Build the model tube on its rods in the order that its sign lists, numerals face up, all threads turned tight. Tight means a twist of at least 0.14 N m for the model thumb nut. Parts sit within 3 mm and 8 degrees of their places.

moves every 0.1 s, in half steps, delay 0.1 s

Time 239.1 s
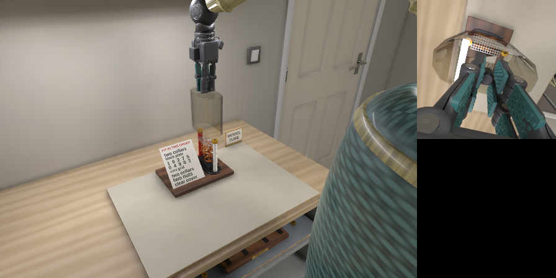C529 R494574474500600499553499415014e590469418

hold
R500508498
R502518498
R500522498
R500516498
R500514498
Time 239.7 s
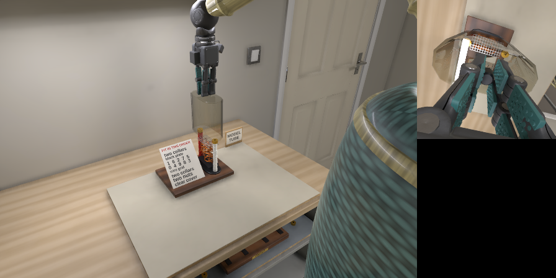C529 R494578474500600499553499415014e589470418

R500512498
R500514500
R500514500
R500518498
R500522498
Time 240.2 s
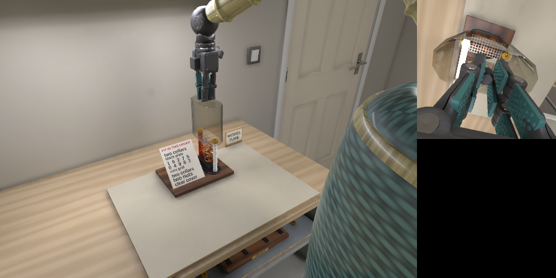C529 R494582474500600499553499415014e587471419

R500530500e493512512
R500540500e491516515
R500556500e485520517
R500566500e481524517
R500570498e479526519
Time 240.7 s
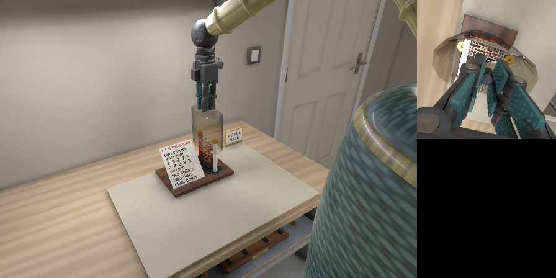C529 R494594474500600499553499415014e584476423

R500568498e479526519
R500558500e481522517
R500546500e483520513
R500530498e488514507
R500520498e492510505
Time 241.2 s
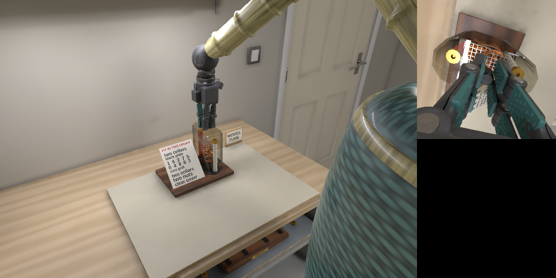C529 R494610474500600499553499415014e579482427

R500508498e496504504
Re500502502
hold
hold
R500500500500498500534
